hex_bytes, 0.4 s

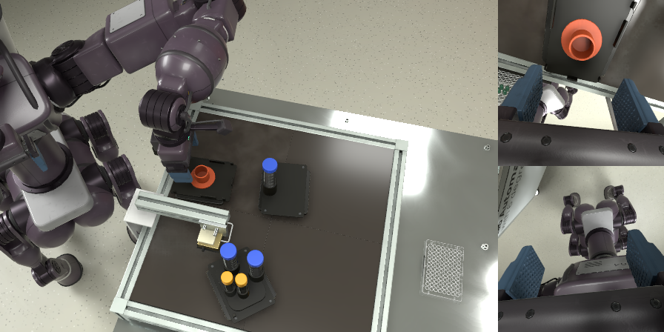R -466 767 421, 0 100 0, -86 0 -51, 94. L -165 875 507, 9 100 -1, -8 0 -100, 80. Camera 1952, -3 87 49, 100 3 0

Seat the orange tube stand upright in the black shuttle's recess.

8008008008008008000006DA8066A7800800800275
